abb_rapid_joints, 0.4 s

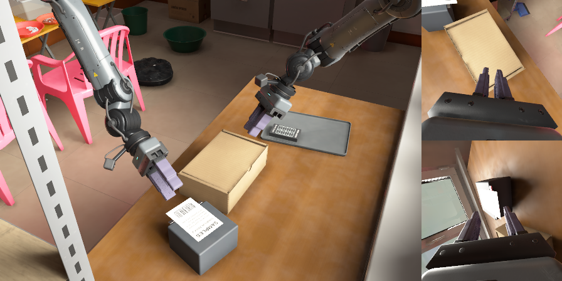R joints 4 21 -88 51 24 23 -60, 220 -34 111, 45 74 -50, -26 -43 -87, 53. L joints 1 30 -127 74 52 -18 -146, -38 108 135, 33 -49 -81, -82 -57 0, 16. Torso joints 767. Base. Camera 851 242 761, -77 -22 -60, -27 96 -1
T_ROB_R: MoveAbsJ [4.0,20.8,-87.9,50.9,24.2,22.9,-60.4], vmax, fine, tool0;
T_ROB_R: g_MoveTo 52.8;
T_ROB_L: MoveAbsJ [0.7,30.1,-126.7,73.9,52.5,-18.1,-146.4], vmax, fine, tool0;
T_ROB_L: g_MoveTo 16.5;
Set_torso [767.4];
Set_base [0.0,0.0,0.0];

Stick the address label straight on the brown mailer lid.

T_ROB_R: MoveAbsJ [4.8,13.4,-86.3,40.0,22.8,26.3,-59.9], vmax, fine, tool0;
T_ROB_L: MoveAbsJ [0.7,30.0,-126.7,73.8,52.5,-18.1,-146.4], vmax, fine, tool0;
Set_base [-0.1,0.1,0.0];
